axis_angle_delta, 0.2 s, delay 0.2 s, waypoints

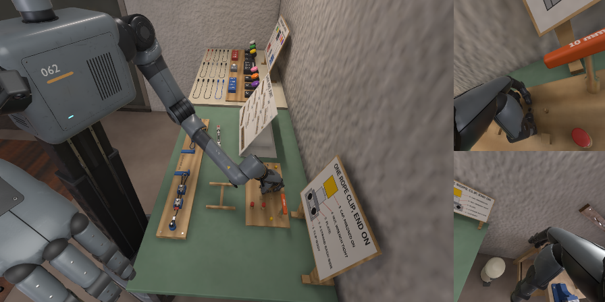R 477 -283 532, 0 0 -100, 100 0 0, 96, tips 17 -13 122, 29 106 123, 6 107 125, -18 107 121. L 570 315 10, -1 0 -100, -58 -81 0, 7, tips 17 -30 107, 25 -62 109, 6 -44 75, -13 -40 67. Base. Camera 671 -299 794, -34 65 -68, 88 47 2

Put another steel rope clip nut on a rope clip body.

right position: 0.0 0.0 0.0
left position: 0.0 0.0 0.0; rotation: 0.27 -0.83 -0.48 0.6; gripper: 0.0; thumb: 0.0 -0.5 0.0; index: -0.1 0.6 -0.1; middle: 0.0 0.0 0.0; ring: 0.0 0.0 0.0
base: 0.0 0.0 0.0
